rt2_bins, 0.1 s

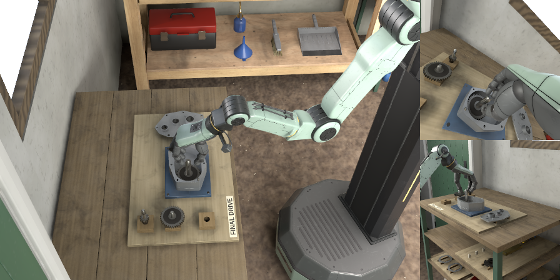R 699 -74 126, 5 -2 -100, 87 -48 6, 28, tips 20 33 148, 27 80 150, 5 80 149, -16 80 145. Camera 1005 838 1371, -24 -59 -77, -93 38 0

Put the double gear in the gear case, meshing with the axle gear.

0 128 128 135 128 128 128 191 128 128 128 128 128 128 128 128 128 128 128 128
